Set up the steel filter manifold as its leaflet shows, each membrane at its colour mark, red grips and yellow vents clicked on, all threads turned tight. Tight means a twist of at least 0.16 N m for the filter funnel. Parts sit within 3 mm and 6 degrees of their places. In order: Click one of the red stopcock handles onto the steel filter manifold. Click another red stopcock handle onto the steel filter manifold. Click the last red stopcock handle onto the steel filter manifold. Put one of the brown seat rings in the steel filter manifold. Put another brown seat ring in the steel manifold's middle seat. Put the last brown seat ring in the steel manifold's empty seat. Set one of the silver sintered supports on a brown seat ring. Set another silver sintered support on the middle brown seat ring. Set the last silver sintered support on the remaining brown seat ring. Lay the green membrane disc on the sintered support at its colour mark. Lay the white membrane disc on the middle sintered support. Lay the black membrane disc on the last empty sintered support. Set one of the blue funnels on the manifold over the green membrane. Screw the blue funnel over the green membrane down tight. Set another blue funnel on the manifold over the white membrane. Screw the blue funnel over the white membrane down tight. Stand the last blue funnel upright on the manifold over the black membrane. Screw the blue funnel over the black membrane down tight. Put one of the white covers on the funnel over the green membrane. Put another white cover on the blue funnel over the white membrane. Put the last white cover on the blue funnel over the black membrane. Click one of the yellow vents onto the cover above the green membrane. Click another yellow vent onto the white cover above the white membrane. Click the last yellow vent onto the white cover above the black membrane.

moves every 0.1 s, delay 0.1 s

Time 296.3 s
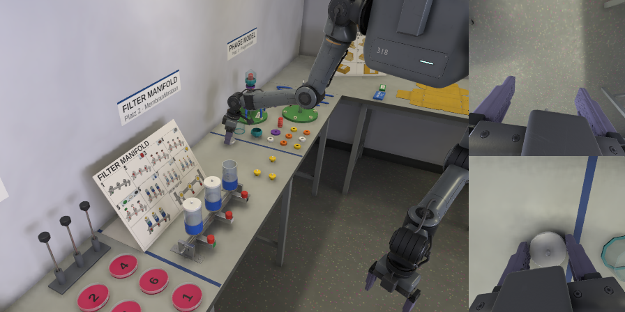C534 R490720619480598503516500599056e573638571 L604711394500600500434500575094e666641459

R500489498
R500479489
R500470477
R501468467
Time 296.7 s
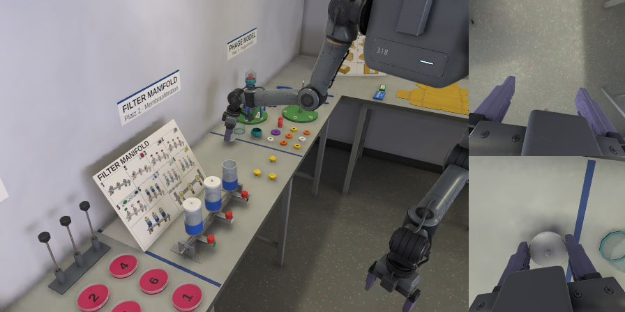C534 R490713615480598504516500599056e575639569 L604711395500600500434500575094e666641459

R501469461
R500471458
R500473457
R501475457
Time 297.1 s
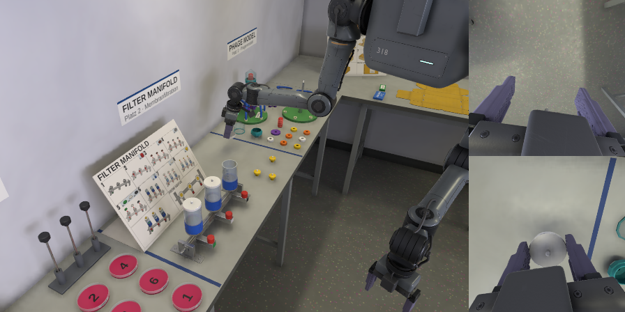C534 R491700598480598504516500599056e583641560 L604711394500600500434500575094e667641459

R501476456
R500478455
R500479454
R501480454
